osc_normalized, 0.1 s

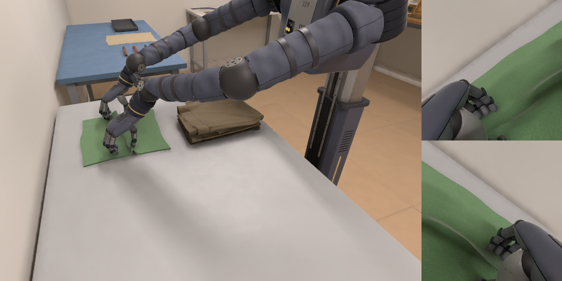R 695 -238 17, 1 7 -100, 99 10 1, 42, tips 15 15 124, 21 71 125, 4 73 125, -12 70 122, -28 69 109. L 674 -38 17, 2 -7 -100, -99 -10 -1, 39, tips 15 -17 124, 21 -70 125, 4 -73 125, -12 -72 122, -27 -75 110. Base. Camera 594 751 534, -22 -80 -56, -96 27 0

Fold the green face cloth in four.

[0.000, 0.000, 0.000, 0.000, 0.000, 0.000, 0.33, 0.000, 0.007, 0.000, 0.000, -0.009, 0.000, 0.000, -0.008, 0.003, 0.000, -0.010, 0.000, 0.000, -0.010, 0.000, 0.000, 0.000, 0.000, 0.000, 0.000, 0.000, 0.35, 0.000, -0.007, 0.000, 0.000, 0.010, 0.000, 0.000, 0.009, 0.000, 0.000, 0.012, 0.000, 0.000, 0.007, 0.000, 0.000, 0.000, 0.000]
